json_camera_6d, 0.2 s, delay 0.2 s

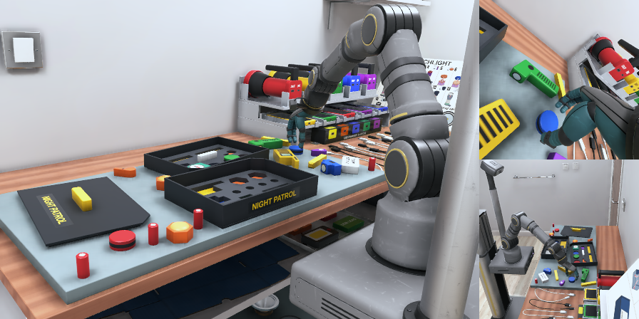R 162 -51 1249, -4 96 29, -29 -28 91, 49, tips 12 8 105, 18 70 105, 3 70 105. Base. Camera 360, 4 -96 -29
{"arm": {"position": [0.162, -0.051, 1.249], "rotation": [-0.955, 0.051, -0.292, -0.294, -0.284, 0.913], "gripper": 0.049, "thumb": [0.012, 0.008, 0.105], "index": [0.018, 0.070, 0.105], "middle": [0.003, 0.070, 0.105]}, "base": [0.000, 0.000, 0.000]}

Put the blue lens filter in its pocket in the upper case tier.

{"arm": {"position": [0.162, -0.036, 1.254], "rotation": [-0.955, 0.052, -0.291, -0.294, -0.288, 0.911], "gripper": 0.039, "thumb": [0.012, 0.012, 0.105], "index": [0.018, 0.064, 0.105], "middle": [0.003, 0.064, 0.105]}, "base": [0.000, 0.000, 0.000]}
